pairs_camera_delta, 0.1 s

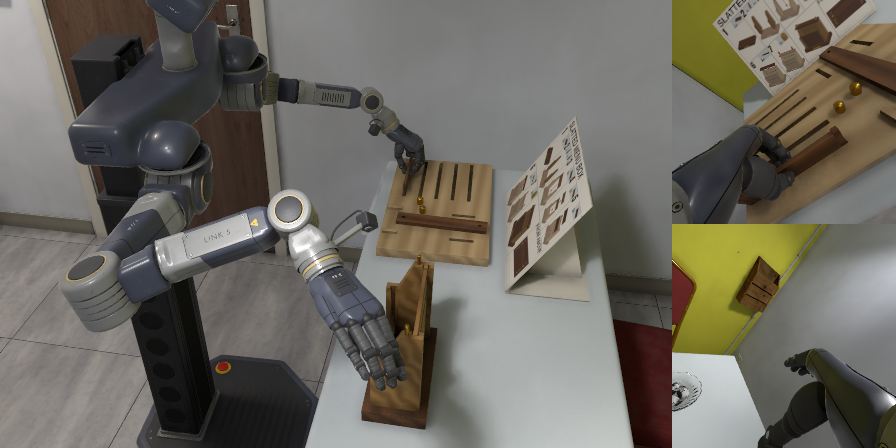R 53 191 950, 24 94 23, 45 10 -89, 96, tips 15 -12 123, 21 106 124, 4 106 125, -13 107 122, -28 104 102. L 210 -156 1984, 3 81 58, -98 -9 19, 3, tips 15 -38 124, 23 -56 125, 6 -56 125, -10 -40 62, -21 -40 56. Base. Camera 1084, -3 -81 -58

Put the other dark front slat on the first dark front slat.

R: position x=+0 y=+0 z=+0 thumb thumb_x=+0 thumb_y=+0 thumb_z=+0 ring ring_x=+0 ring_y=+0 ring_z=+0 little little_x=+0 little_y=+0 little_z=+0 | L: position x=+0 y=+0 z=+0 grip=-3 thumb thumb_x=+2 thumb_y=-17 thumb_z=-6 index index_x=-2 index_y=+8 index_z=-3 middle middle_x=+0 middle_y=+8 middle_z=-4 ring ring_x=+0 ring_y=+0 ring_z=-3 little little_x=+1 little_y=+0 little_z=-1 | base forward=+0 left=+0 turn_left=+0.0
